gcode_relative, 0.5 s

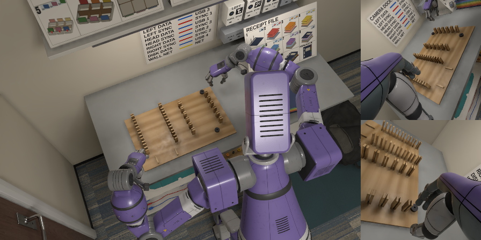R 606 -50 115, 0 1 -100, 24 97 1, 36, tips 14 21 124, 24 72 126, 6 72 125, -10 40 66. L 240 420 255, 0 0 -100, -86 50 0, 96, tips 15 12 123, 21 -106 124, 4 -106 125, -13 -107 122. Base. Camera -198 367 1432, 45 -12 -89, -32 -95 -4

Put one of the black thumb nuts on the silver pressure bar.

T1 G91 G1 X27.7 Y55.2 Z-44.3 A-0.6 B0.1 C-2.7 S36.2
